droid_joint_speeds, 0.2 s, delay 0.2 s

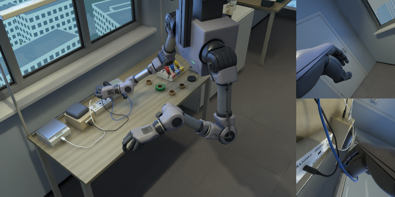R joints -6 26 61 -134 -22 87, 484 -499 130, 52 -82 -23, 85 53 3, 9, tips 14 35 125, 21 58 126, 5 59 125, -12 43 56, -28 40 51. L joints -4 17 135 6 -62 14, 495 311 407, 51 -1 -86, -86 -1 -51, 29, tips 15 -25 124, 22 -69 125, 5 -69 125, -11 -40 66, -27 -38 59. Torso joints 596. Base. Camera 693 1142 1339, -25 -74 -62, -93 36 -4

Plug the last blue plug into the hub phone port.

[0.14, -0.13, -0.39, -0.37, -0.23, 0.26, 1.00, 0.000, 0.000, 0.000, 0.000, 0.000, 0.000, 0.000, 0.000, 0.000, 0.000, 0.000, 0.000, 0.000, 0.000, 0.000, 0.00, 0.00, 0.00, 0.00, 0.00, 0.00, 0.70, 0.000, 0.000, 0.000, 0.000, 0.000, 0.000, 0.000, 0.000, 0.000, 0.000, 0.000, 0.000, 0.000, 0.000, 0.000, 0.000, 0.000, 0.000, 0.00]
